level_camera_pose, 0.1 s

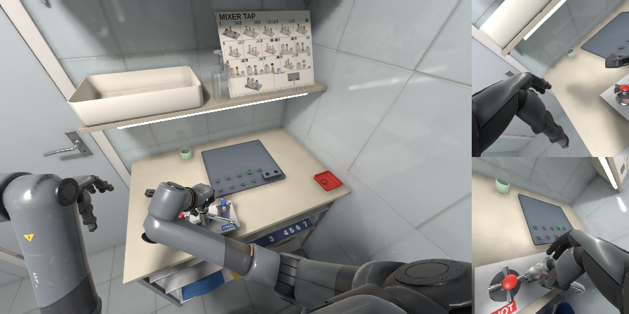R -123 542 329, -1 100 0, 48 0 88, 45, tips 17 16 124, 26 78 125, 6 77 124, -13 40 66. L -368 409 249, 0 100 0, 26 0 -96, 96, tips 17 13 122, 29 -106 123, 6 -107 125, -18 -107 121. Base. Camera 681, 0 68 73, 100 0 0
R469635332499600500548500588045t500500500i500500500m500500500r500500500 L408602312500600500526500404096t500500500i500500500m500500500r500500500 B500500500

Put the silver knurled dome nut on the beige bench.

R469635332499600500548500588043t500503500i500498500m500498500r500500499
